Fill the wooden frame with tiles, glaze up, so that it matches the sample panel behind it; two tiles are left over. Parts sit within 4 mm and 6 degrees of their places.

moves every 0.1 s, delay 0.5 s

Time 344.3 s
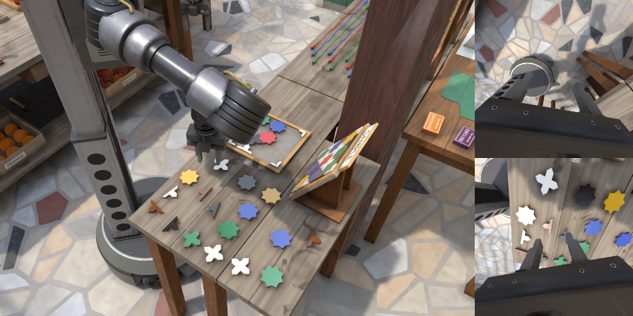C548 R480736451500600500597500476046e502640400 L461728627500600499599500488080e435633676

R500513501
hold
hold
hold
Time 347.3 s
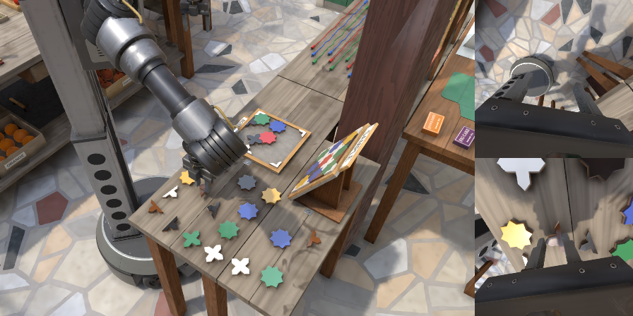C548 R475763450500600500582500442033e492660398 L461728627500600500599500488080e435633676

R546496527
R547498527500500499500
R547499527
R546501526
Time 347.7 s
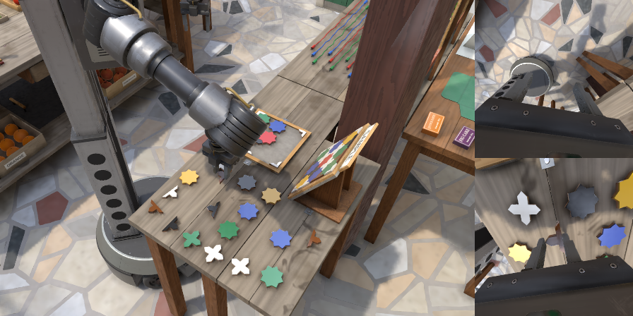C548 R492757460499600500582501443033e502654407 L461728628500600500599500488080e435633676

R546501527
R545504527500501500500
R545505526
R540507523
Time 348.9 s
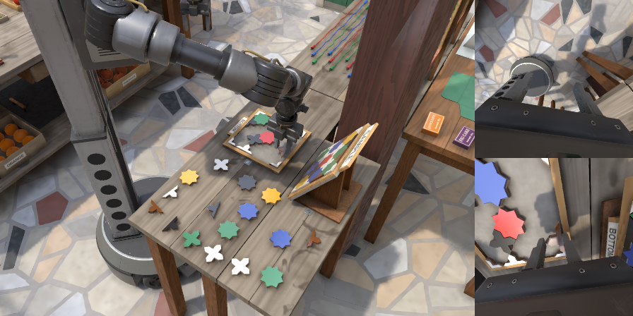C548 R542761488499600500581501442033e518654446 L461728628500600499599500488080e435633676

R500501500
R500503501
R500505501
R500505500
R500505500
R500505500
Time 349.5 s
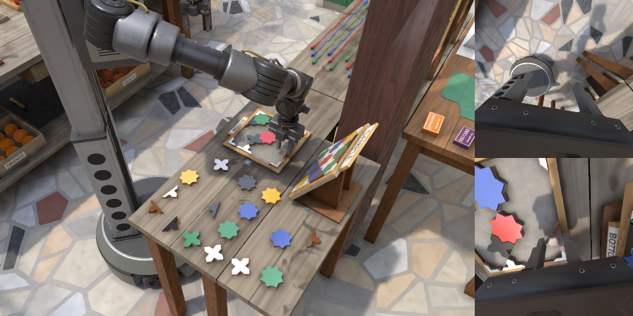C548 R543762489500600500581500442033e518655448 L461728628500600499599500488080e435633676

R500505500
R500505500
R499504500
R499503500
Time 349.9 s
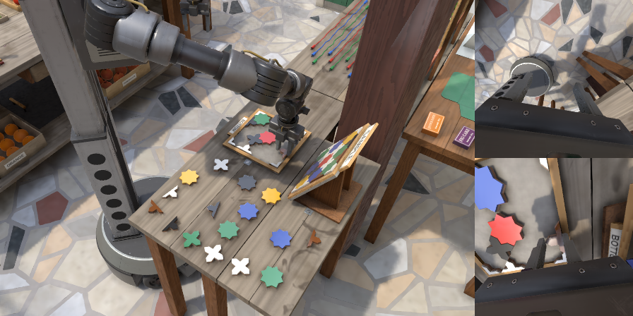C548 R543764489500600500581500442033e518656449 L461728628500600500599500489080e435633676

hold
hold
hold
R500500500500500500510
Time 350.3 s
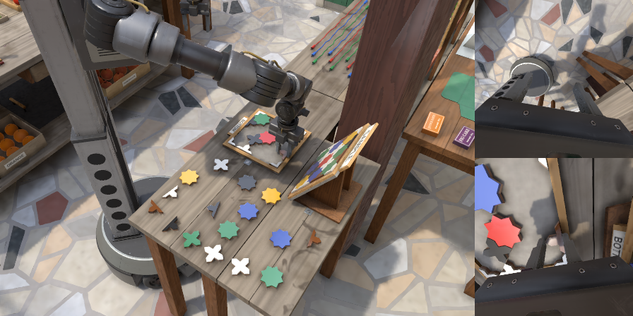C548 R543766489500600500581500442033e517657450 L461728628500600500599500488080e435633676

R500500500500500500507
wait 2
R500496500
R500488500
R496482495
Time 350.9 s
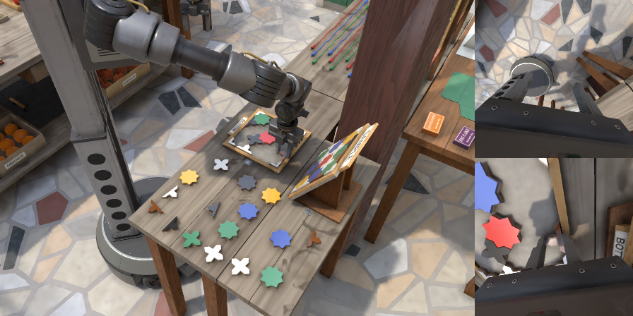C548 R543767489500600500581500442033e517658450 L461728628500600499599500488080e435633676

R487481487500499500500e503484477
R476485476500497500506
R467488468500495500500
R462492463500494500500
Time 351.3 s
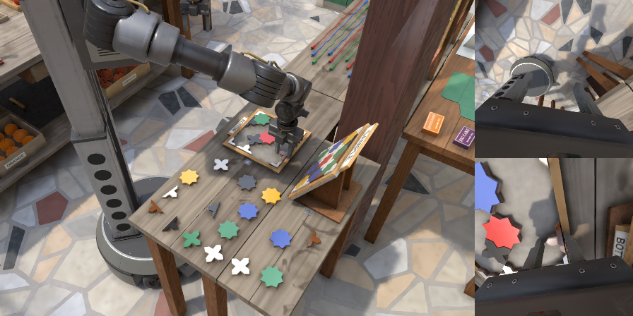C548 R543767489500600500581500442040e517658450 L461728628500600499599500488080e435633676

R461494463500494500500
R460497463500494501500
R460498463500494501500
R459499463500494501500
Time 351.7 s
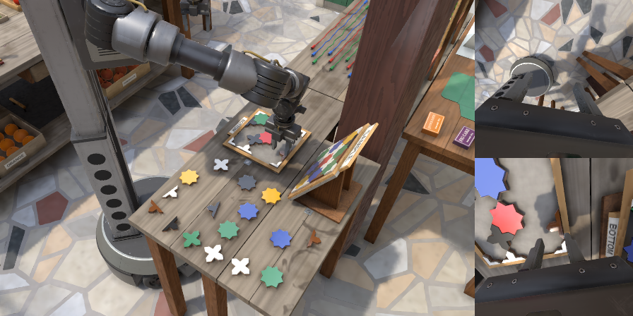C548 R538760485500600500582500443040e518652441 L461728628500600499599500488080e435633676

R459500462500495500500
R460502463500495500500e478497463
R460503462500494500500e476496465
R461503464500494501500
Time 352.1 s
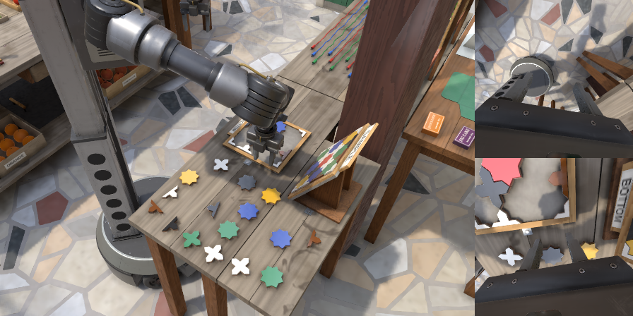C548 R522757470501600500587500451046e513649423 L461728627500600499599500488080e435633676

R461504463500494501500
R462507465500494500500
R467508470500494500500
R474510476500495500500
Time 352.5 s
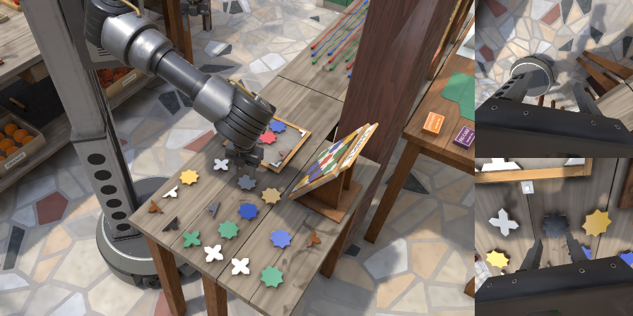C548 R505757455501600500590499457046e504649406 L461728627500600499599500488080e435633676

R484511485
R491509491500498500500
hold
hold
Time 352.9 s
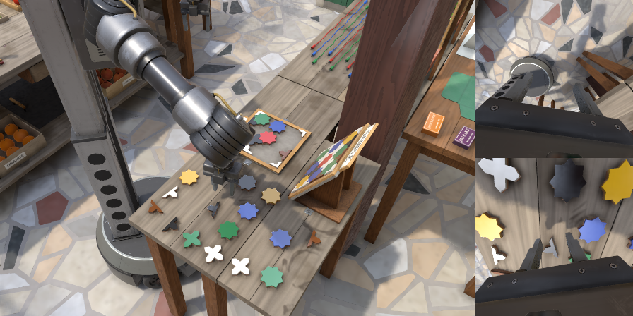C548 R490759440500600500594500465046e492648392 L461728628500600499599500488080e435633676

R500500500
hold
R500501500
R500507500500501500500
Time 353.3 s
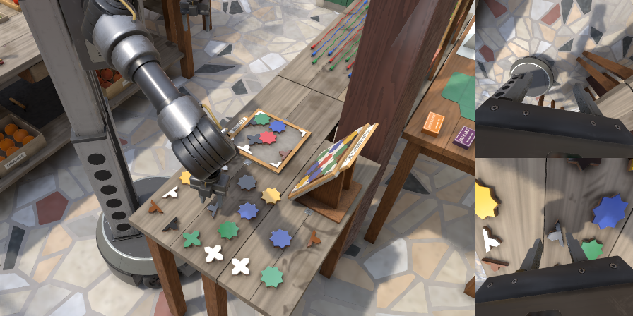C548 R482763433500600500596500470046e485649387 L461728627500600500599500489080e435633676

R500512500
R500513500
R501511500
R500508500501500500500
R500504500
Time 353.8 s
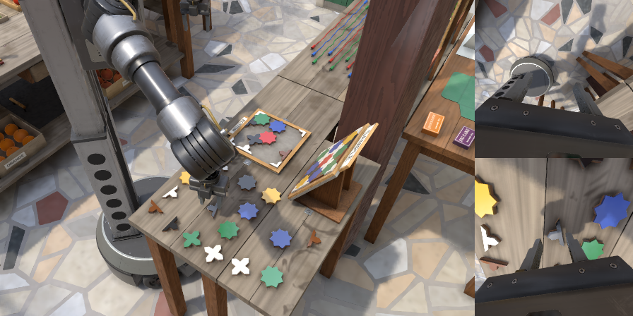C548 R482763432500600500596500471046e485649387 L461728627500600500599500488080e435633676

hold
R500500500
R500500500500500500475
hold
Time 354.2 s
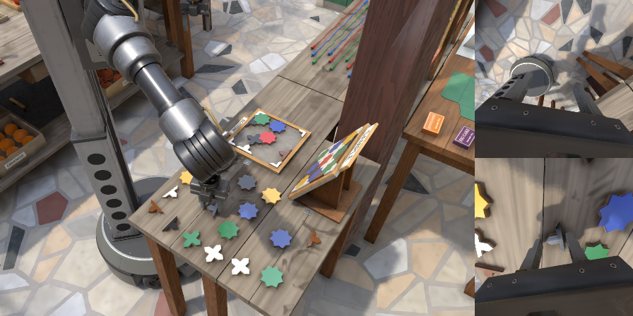C548 R482768432500600500595500470046e486652388 L461728627500600500599500488080e435633676

hold
hold
R500499500
R500494500
R501487501
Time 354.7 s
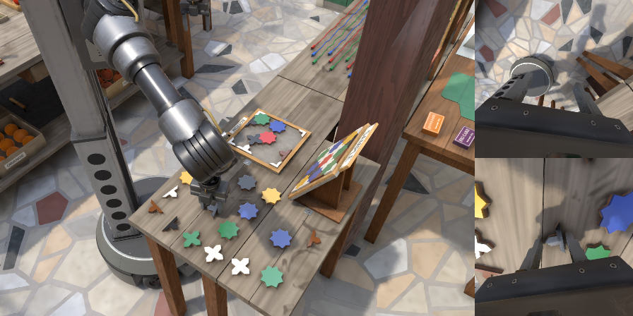C548 R482769432500600500595500470041e485652388 L461728627500600500599500488080e435633676

R508481509500501500500
R517479518500502500500
R529481529499504500500
R536486536499505500500
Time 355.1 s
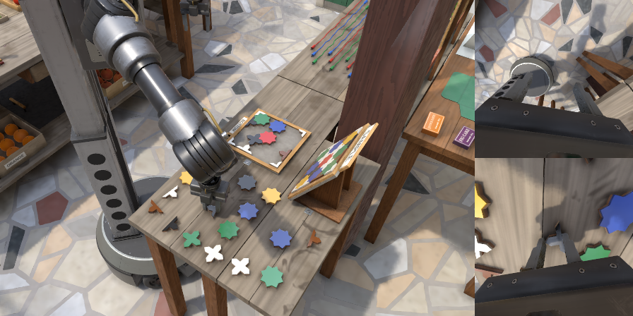C548 R482769432500600500595500470033e485652388 L461728627500600500599500488080e435633676

R541490540499505500500
R541492541500505500500
R541494541500505500500
R541496541500505500500
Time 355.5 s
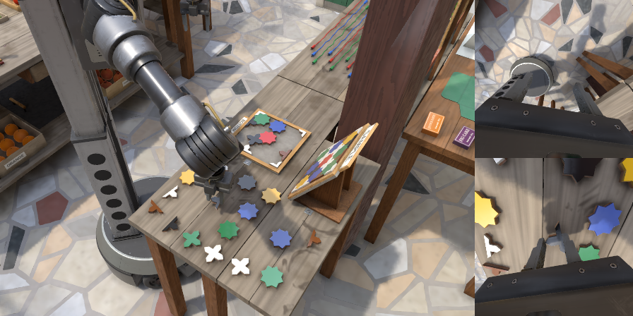C548 R486761437500600501595500468033e487649388 L461728627500600500599500489080e435633676

R541497541500505500500
R540498541500505500500
R541499542500505500500e522500546
R540500541500505499500
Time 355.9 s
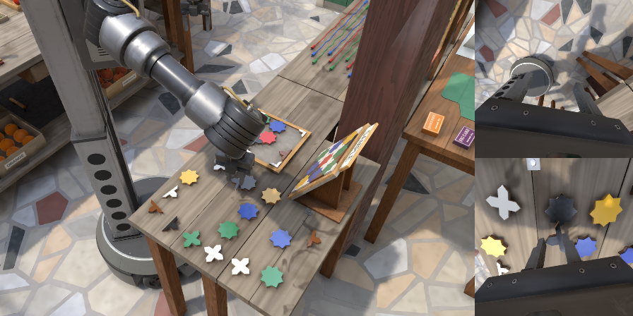C548 R503757453500600500592500461033e500649402 L461728628500600500599500488080e435633676

R541501541500505499500
R541502541500505499500
R541503541500505500500
R539505540500505500500
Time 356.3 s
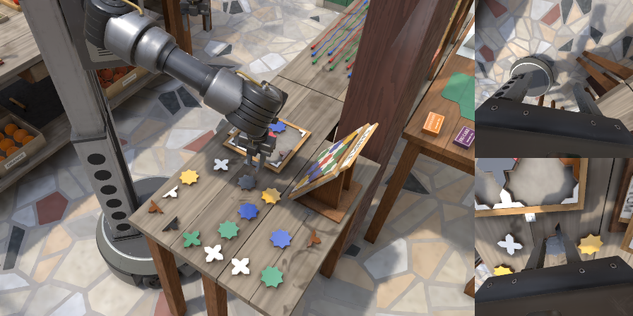C548 R519756470500600500589501455033e511651418 L461728627500600500599500488080e435633676

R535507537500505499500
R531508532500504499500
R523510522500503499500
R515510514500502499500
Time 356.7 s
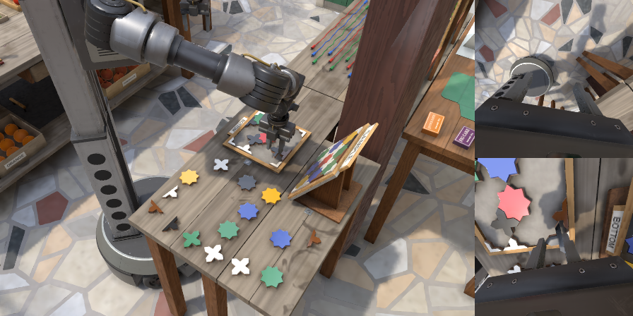C548 R536757486500600500586500449033e518651438 L461728627500600500599500489080e435633676

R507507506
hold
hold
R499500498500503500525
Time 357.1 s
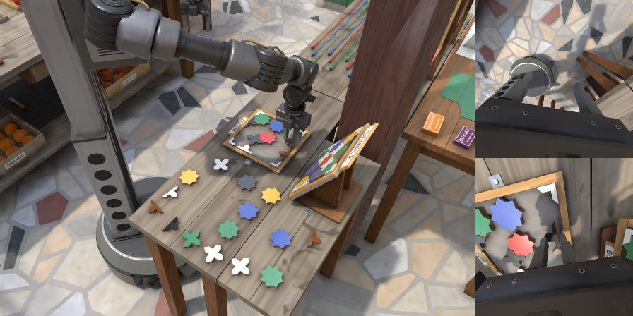C548 R551760501499600500582501443021e519655460 L461728628500600500599500489080e435633676

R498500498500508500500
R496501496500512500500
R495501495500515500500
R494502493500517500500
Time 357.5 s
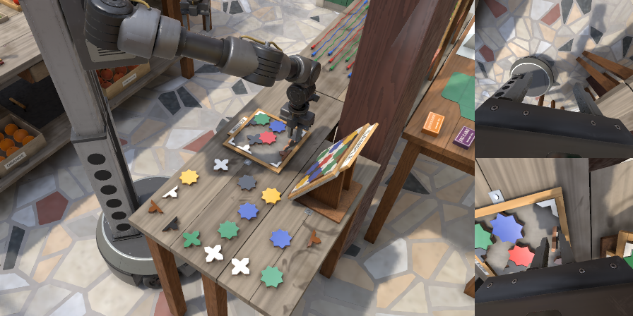C548 R553762503500600500582500442021e517657469 L461728628500600500599500488080e435633676

R494502495500517500500
R493502500500511500500
R493500506
R493500508
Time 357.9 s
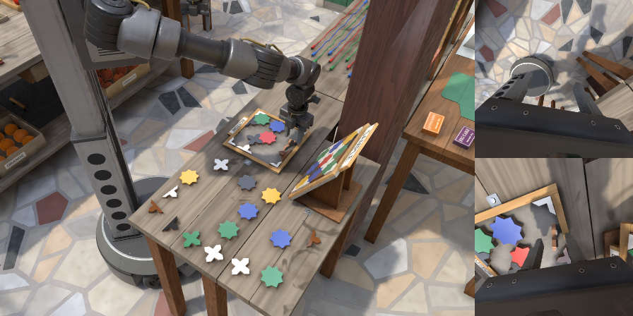C548 R552762502500600500574500433046e517658467 L461728628500600499599500488080e435633676

R495500508
R496499506
R496498505
R496498504
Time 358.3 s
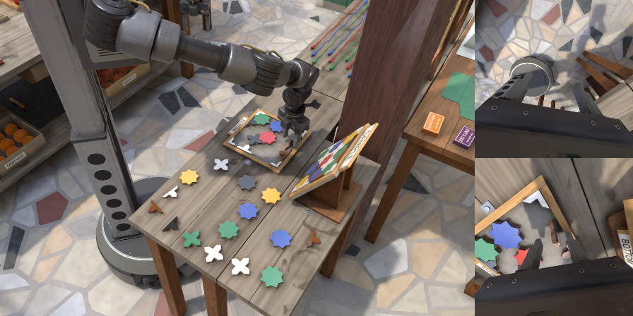C548 R550763501500600500560500420046e517659463 L461728627500600500599500489080e435633676

R496498505
R496499505
R496499506
R496500505
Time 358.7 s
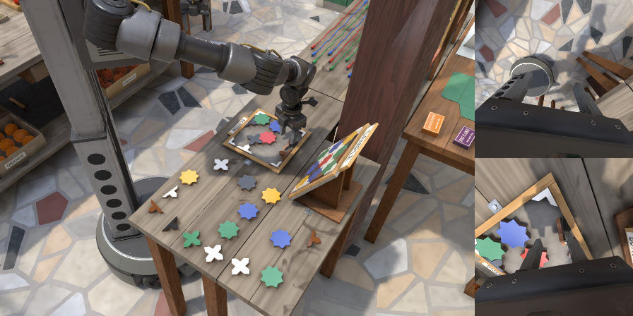C548 R548763504500600500560500420046e517660464 L461728628500600499599500489080e435633676

R496499505
R498498502
R500496499
R504497494
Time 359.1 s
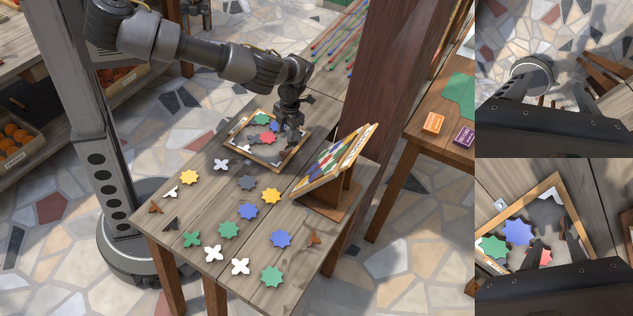C548 R546762506500600500560500420046e517659465 L461728628500600499599500488080e435633676

R507498491
R506499492
hold
hold
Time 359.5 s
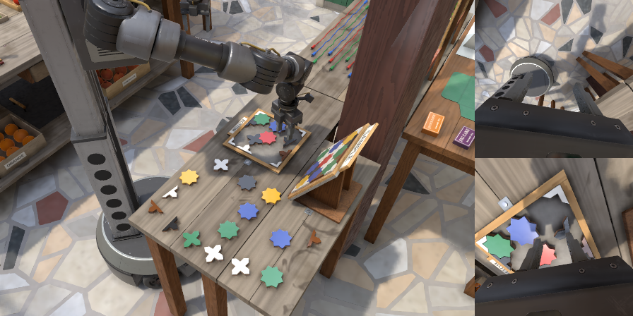C548 R545762508500600500560500420046e517659465 L461728628500600499599500488080e435633676

hold
R500507500500499500500
R501513499500498500500
R501515499
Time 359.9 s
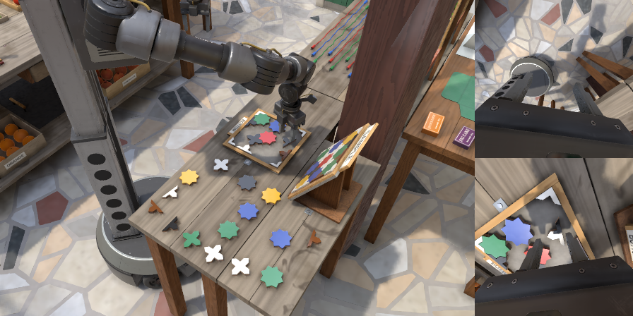C548 R547761505500600500560500420046e517658464 L461728627500600500599500488080e435633676

R501511500500499500500
R499508500
R500504500500500500475
hold
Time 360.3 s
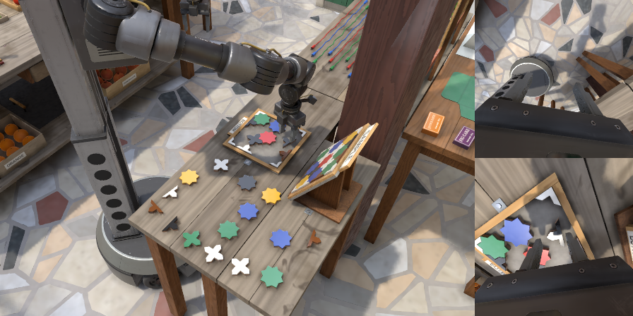C548 R547763505500600500561500421046e517659464 L461728628500600499599500488080e435633676

hold
hold
R500499499
R500494499
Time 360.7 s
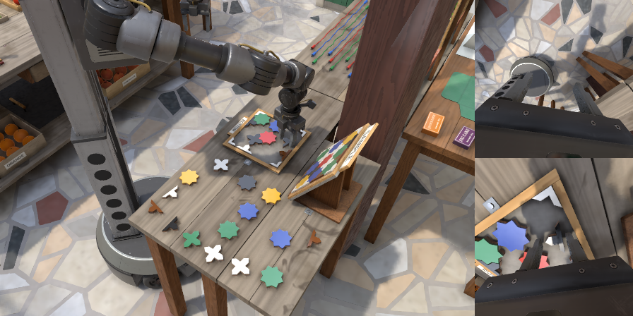C548 R547767505500600500562500421046e516662467 L461728628500600499599500488080e435633676

R500488500500499500500
R504486499500496500500
R508489497500492500500
R511494497500485500500
R512498497500481500500
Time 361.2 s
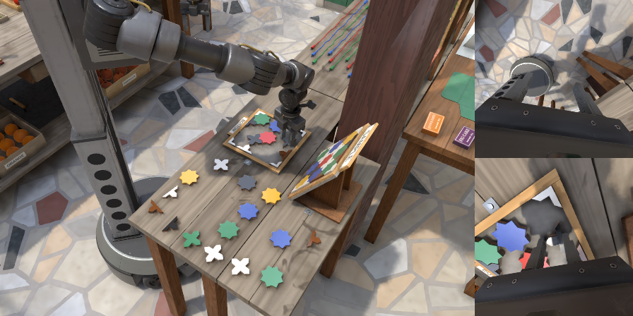C548 R547767505500600500562500421033e515662467 L461728628500600499599500488080e435633676

R510501498500484500500
R507502498500490500500
R504501499
R502500499500498499500
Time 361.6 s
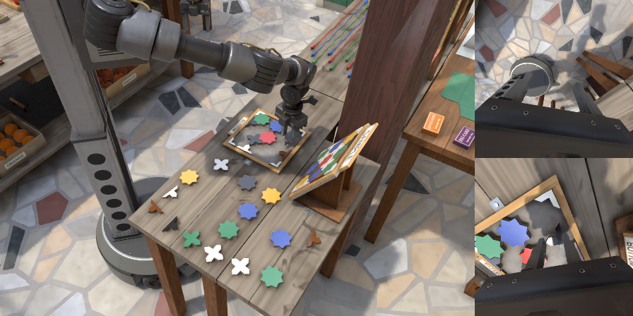C548 R549762504500600500566500425033e517659465 L461728627500600499599500488080e435633676

hold
hold
hold
R499501500
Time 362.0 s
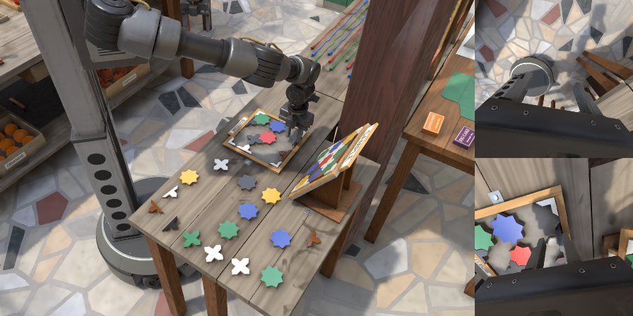C548 R553762503500600500581500441033e517657469 L461728628500600499599500488080e435633676

R499503500500500501500
R499505500
R500505500
R500505500
R500505500
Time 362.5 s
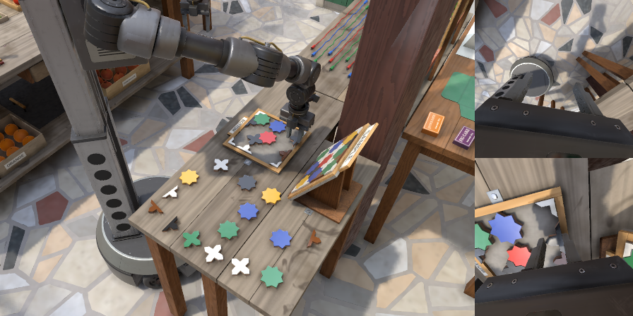C548 R553763503501600500582500442033e517657469 L461728627500600500599500488080e435633676

R500505500
R500505500
R500504500
R500503500
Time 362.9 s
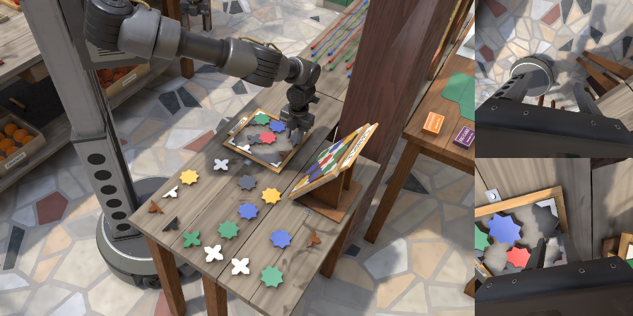C548 R553764503500600500582500442033e517659470 L461728628500600499599500488080e435633676

hold
hold
hold
R500500499500500500510
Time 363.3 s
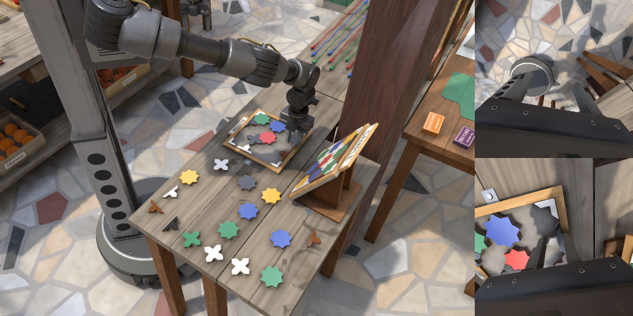C548 R553766503500600500582500442033e516660472 L461728628500600500599500488080e435633676

R500500500500500500507
hold
R499500500
R499496499
R500488499
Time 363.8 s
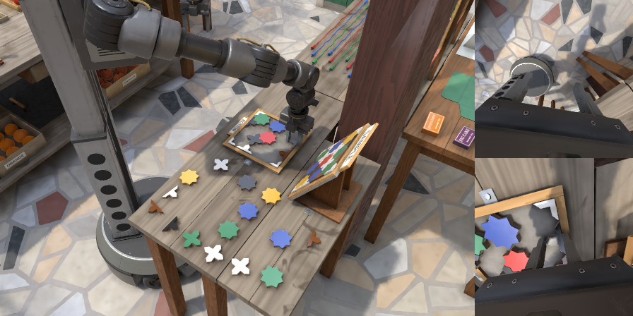C548 R553767503500600500582500442033e515661472 L461728628500600499599500488080e435633676

R495482497500499500500
R485481494500497500500
R471484488500494500520
R460487484500491500500
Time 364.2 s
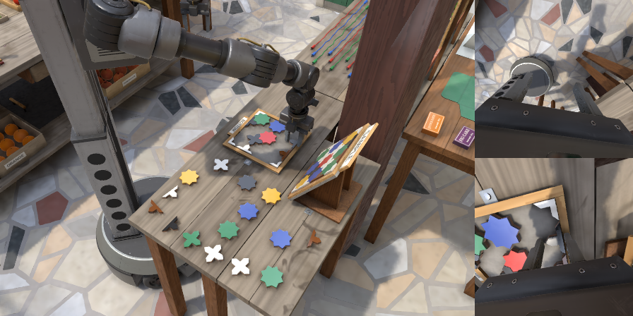C548 R553767503500600500582500442040e515661472 L461728628500600499599500488080e435633676

R453491480500489500500
R451494480500489501500
R450497480500488501500
R449499480500488501500
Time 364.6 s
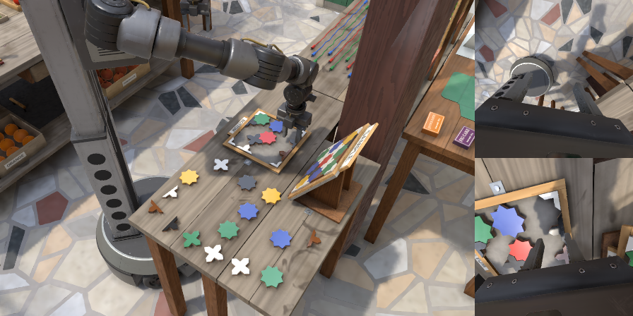C548 R549761502500600500583500444040e518656465 L461728628500600499599500488080e435633676

R450501480500488501500
R451502480500489501500
R451503480500489500500
R451505481500489500500e493507484
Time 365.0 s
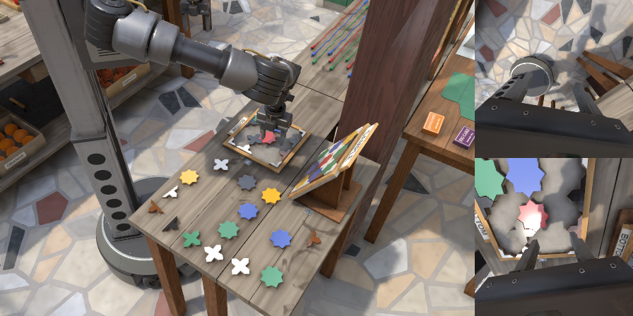C548 R531757494500600500590500457060e519653447 L461728627500600499599500488080e435633676

R454507482500488501500
R460508485500488501500
R470510488500490500500
R480512491500493500500
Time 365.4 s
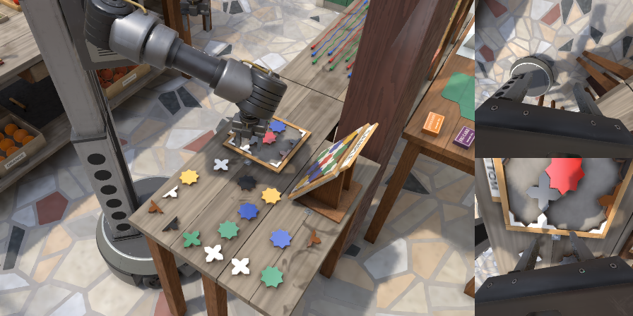C548 R510757486500600500596500473060e516655436 L461728628500600499599500489080e435633676

R489509495
R495505498
hold
hold
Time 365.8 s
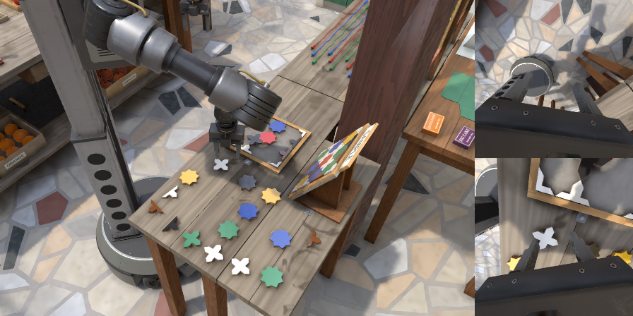C548 R492760480500600500599500489060e513658430 L461728628500600499599500488080e435633676

hold
R500506501
R499513501500499500500
R499514500
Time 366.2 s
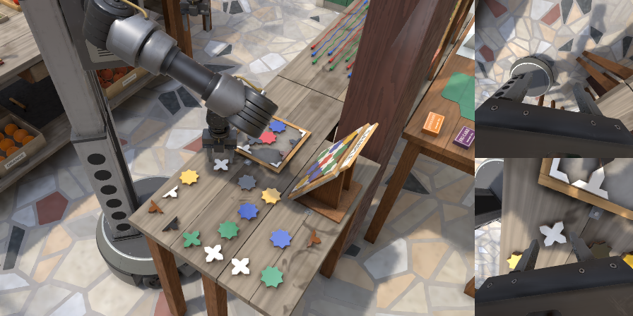C548 R488763478500600500600500493060e510662428 L461728627500600500599500488080e435633676

R500512500
R500508500
hold
R500501500
hold
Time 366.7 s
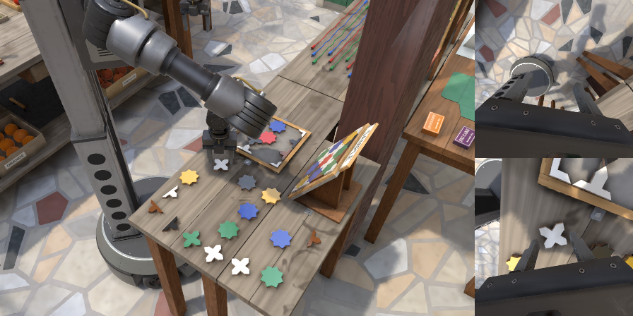C548 R488765478500600500600500494060e510664429 L461728627500600500599500488080e435633676

R500500500500500500476
hold
hold
hold
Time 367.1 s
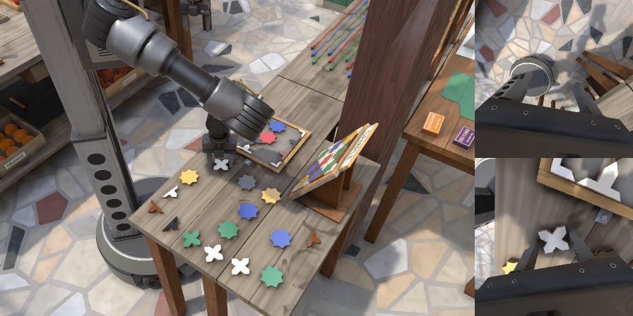C548 R488769478500600500600500494060e509666429 L461728627500600499599500488080e435633676

R500497500
R500491500
R504483503
R510477510500499500500
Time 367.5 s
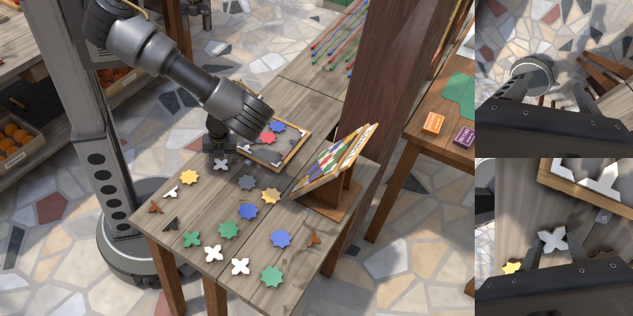C548 R488769478500600500600500494047e508666429 L461728628500600499599500488080e435633676

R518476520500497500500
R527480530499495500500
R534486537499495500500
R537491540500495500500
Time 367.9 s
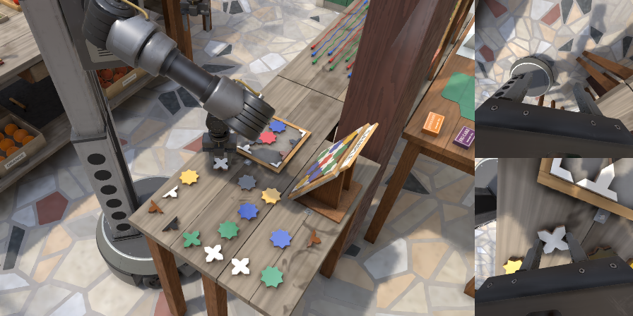C548 R488767478500600500600500494046e509665429 L461728627500600500599500488080e435633676

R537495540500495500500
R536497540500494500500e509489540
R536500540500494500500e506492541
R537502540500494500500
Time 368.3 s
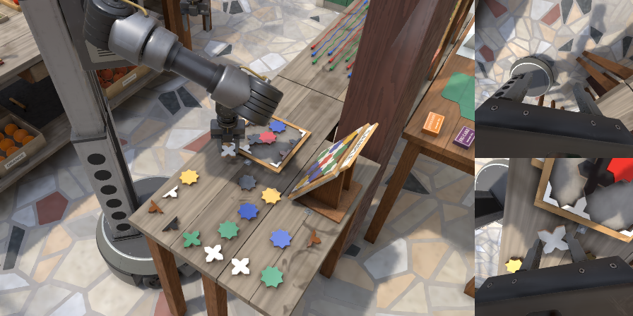C548 R497758487500600500600500499046e514659435 L461728627500600500599500489080e435633676

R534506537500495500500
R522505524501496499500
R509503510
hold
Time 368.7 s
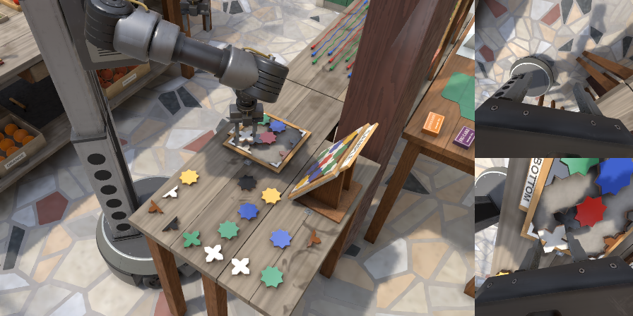C548 R512756503500600500600500507044e519655451 L461728627500600500599500488080e435633676

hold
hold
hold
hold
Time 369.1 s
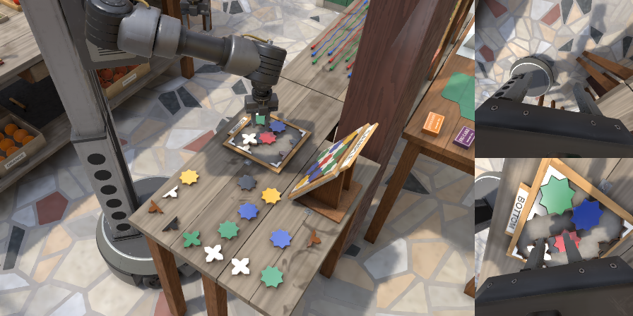C548 R523758516500600500599501513036e519654466 L461728628500600499599500488080e435633676

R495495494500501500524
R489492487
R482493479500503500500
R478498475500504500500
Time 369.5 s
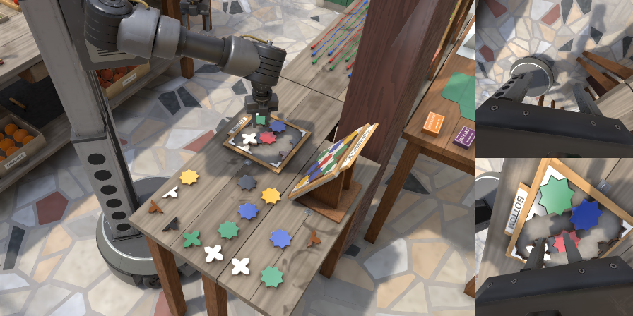C548 R523758516500600500599500513036e519654466 L461728627500600500599500488080e435633676

R481504478
R487507485
R493506493
hold
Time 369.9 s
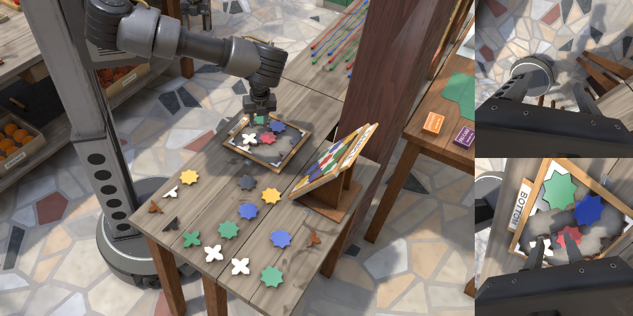C548 R521756513500600500599500512045e519653463 L461728628500600499599500488080e435633676

R499500500500501500500
hold
hold
hold
